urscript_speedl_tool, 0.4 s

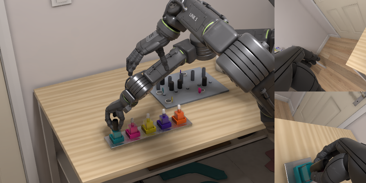R -115 924 1340, 1 100 -1, -89 1 46, 14, tips 12 26 104, 20 52 105, 6 51 105, -8 34 48, -18 34 44. L 7 581 1112, 0 100 0, 100 0 2, 81, tips 13 10 103, 18 -89 104, 3 -90 105, -11 -90 102, -24 -88 86. Base. Camera 993, -2 51 86, 100 4 0

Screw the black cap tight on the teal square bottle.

speedl(in_tool([0.001, -0.004, -0.001, 0.01, 0.01, 1.27]), a=5) # right
rq_move(255) # right
set_thumb([-0.004, -0.029, 0.011]) # right
set_index([0.003, 0.014, 0.005]) # right
set_middle([0.001, 0.013, 0.007]) # right
set_ring([0.000, 0.000, 0.000]) # right
set_little([0.000, 0.000, 0.000]) # right
speedl(in_tool([-0.002, 0.000, 0.000, 0.00, 0.00, 0.00]), a=5) # left
rq_move(0) # left
set_thumb([0.000, 0.000, 0.000]) # left
set_index([0.000, 0.000, 0.000]) # left
set_middle([0.000, 0.000, 0.000]) # left
set_ring([0.000, 0.000, 0.000]) # left
set_little([0.000, 0.000, 0.000]) # left
set_base([0.000, 0.000, 0.000])
